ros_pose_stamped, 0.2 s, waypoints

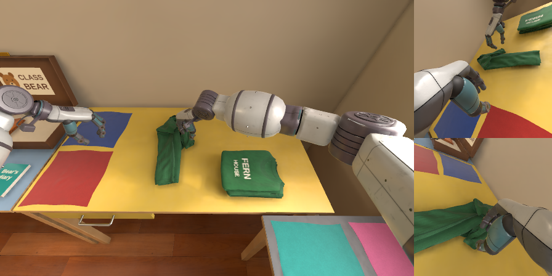R 775 95 819, 0 0 -100, 73 68 0, 36, tips 21 30 153, 29 86 154, 5 86 155. L 672 461 908, 0 0 -100, -70 71 0, 36, tips 22 -30 153, 30 -86 155, 6 -86 154. Base. Head 0 48. Camera 203 0 1422, 67 0 -74, 0 -100 0
right_pose: {position: {x: 0.7749, y: 0.0952, z: 0.8191}, orientation: {x: -0.401, y: -0.916, z: -0.002, w: 0.000}}
right_gripper: {position: 0.0358}
right_thumb: {thumb_x: 0.0208, thumb_y: 0.0297, thumb_z: 0.1533}
right_index: {index_x: 0.0294, index_y: 0.0857, index_z: 0.1542}
right_middle: {middle_x: 0.0054, middle_y: 0.0861, middle_z: 0.1549}
left_pose: {position: {x: 0.6720, y: 0.4607, z: 0.9080}, orientation: {x: -0.381, y: 0.924, z: 0.000, w: 0.000}}
left_gripper: {position: 0.0360}
left_thumb: {thumb_x: 0.0217, thumb_y: -0.0299, thumb_z: 0.1532}
left_index: {index_x: 0.0298, index_y: -0.0864, index_z: 0.1548}
left_middle: {middle_x: 0.0060, middle_y: -0.0861, middle_z: 0.1540}
base: {forward: 0.0000, left: 0.0000, turn_left: 0.000}
head: {pan: 0.002, tilt: 0.837}

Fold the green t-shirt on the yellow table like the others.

right_pose: {position: {x: 0.7765, y: 0.0978, z: 0.8021}, orientation: {x: -0.439, y: -0.898, z: -0.003, w: -0.001}}
right_gripper: {position: 0.0362}
right_thumb: {thumb_x: 0.0208, thumb_y: 0.0292, thumb_z: 0.1530}
right_index: {index_x: 0.0293, index_y: 0.0857, index_z: 0.1542}
right_middle: {middle_x: 0.0054, middle_y: 0.0862, middle_z: 0.1549}
left_pose: {position: {x: 0.6719, y: 0.4610, z: 0.9084}, orientation: {x: -0.381, y: 0.924, z: 0.000, w: 0.001}}
left_gripper: {position: 0.0353}
left_thumb: {thumb_x: 0.0216, thumb_y: -0.0301, thumb_z: 0.1532}
left_index: {index_x: 0.0298, index_y: -0.0863, index_z: 0.1549}
left_middle: {middle_x: 0.0060, middle_y: -0.0859, middle_z: 0.1540}
head: {pan: 0.004, tilt: 0.837}
